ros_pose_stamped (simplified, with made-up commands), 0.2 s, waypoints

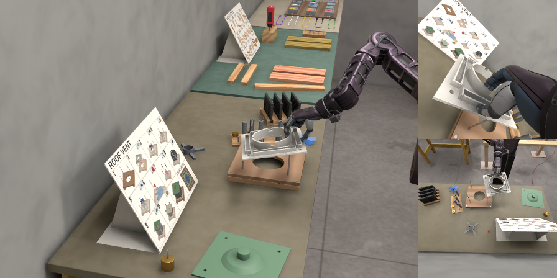R 488 4 218, 24 6 -97, 94 22 25, 33, tips 11 15 103, 18 62 107, 3 60 107, -8 33 56, -18 33 50. Base. Camera -43 1524 951, 44 -79 -43, -87 -49 2
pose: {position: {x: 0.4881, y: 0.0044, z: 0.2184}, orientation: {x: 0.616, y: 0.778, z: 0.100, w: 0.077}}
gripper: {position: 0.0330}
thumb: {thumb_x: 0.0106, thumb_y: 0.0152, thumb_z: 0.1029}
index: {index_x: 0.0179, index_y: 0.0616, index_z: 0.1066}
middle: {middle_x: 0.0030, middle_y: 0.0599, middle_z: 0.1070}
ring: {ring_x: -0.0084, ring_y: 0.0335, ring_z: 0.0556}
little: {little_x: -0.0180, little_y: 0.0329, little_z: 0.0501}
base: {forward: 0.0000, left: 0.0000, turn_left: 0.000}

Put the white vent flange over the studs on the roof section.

pose: {position: {x: 0.5102, y: -0.0492, z: 0.2219}, orientation: {x: 0.635, y: 0.761, z: 0.103, w: 0.087}}
gripper: {position: 0.0184}
thumb: {thumb_x: 0.0112, thumb_y: 0.0297, thumb_z: 0.1002}
index: {index_x: 0.0177, index_y: 0.0560, index_z: 0.1056}
middle: {middle_x: 0.0033, middle_y: 0.0523, middle_z: 0.1045}
ring: {ring_x: -0.0084, ring_y: 0.0334, ring_z: 0.0549}
little: {little_x: -0.0177, little_y: 0.0327, little_z: 0.0508}
base: {forward: 0.0002, left: -0.0001, turn_left: 0.000}
